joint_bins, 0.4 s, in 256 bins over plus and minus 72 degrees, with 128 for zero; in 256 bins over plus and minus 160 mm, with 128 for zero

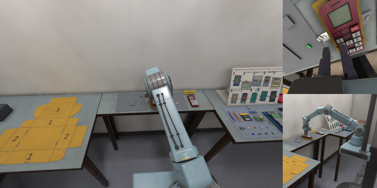R joints -16 61 -21 67 5 65 -10, 710 74 870, 0 0 -100, -24 -97 0, 18. Torso joints 542. Camera 23 180 1536, 73 -3 -68, -5 -100 0

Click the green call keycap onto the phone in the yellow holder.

115 137 110 119 143 139 196 64 128
